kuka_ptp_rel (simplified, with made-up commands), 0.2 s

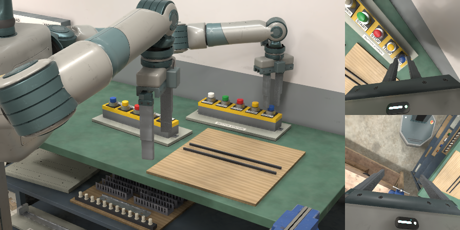R joints 113 39 -87 115 -66 98 -102, 495 -165 311, 0 0 -100, 0 100 0, 128. L joints 78 56 -66 51 76 -96 -59, 664 656 101, 0 0 -100, 78 63 0, 32. Torso joints 708. Base. Camera 807 -1221 820, -24 89 -38, 97 25 0

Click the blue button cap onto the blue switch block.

L: PTP_REL {A1 2.32, A2 1.22, A3 0.92, A4 4.01, A5 0.06, A6 -4.02, A7 2.55}
